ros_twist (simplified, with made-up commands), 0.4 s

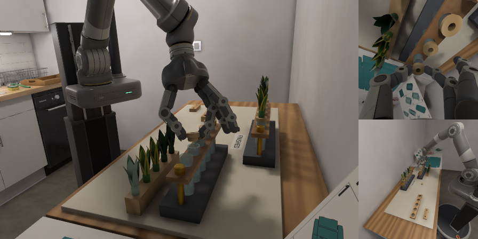R 722 -45 171, 33 -18 -93, 53 85 3, 25, tips 0 -25 175, 30 95 176, 0 23 177, -30 94 176. Camera 1143 -422 380, -74 60 -30, 64 77 -5

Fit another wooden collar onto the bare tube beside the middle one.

twist: {linear: {x: 0.001, y: -0.001, z: -0.008}, angular: {x: 0.00, y: 0.00, z: 0.00}}
gripper: {position: 0.010}
thumb: {thumb_x: 0.000, thumb_y: 0.000, thumb_z: 0.000}
index: {index_x: 0.000, index_y: 0.000, index_z: 0.000}
middle: {middle_x: 0.000, middle_y: 0.000, middle_z: 0.000}
ring: {ring_x: 0.000, ring_y: 0.000, ring_z: 0.000}
